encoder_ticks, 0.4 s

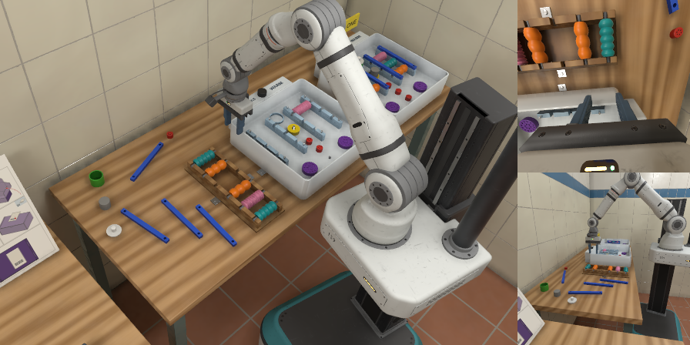R joints 77 43 100 0 37 90, 182 -538 117, 0 0 -100, 23 -97 0, 44. Torso joints 553. Base. Camera 796 485 1255, -38 -54 -75, -85 51 7
2925,2532,3188,2045,2474,3069,44,553,0,0,2048

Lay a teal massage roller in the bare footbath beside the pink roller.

2820,2582,3136,2053,2476,3166,44,553,0,0,2048
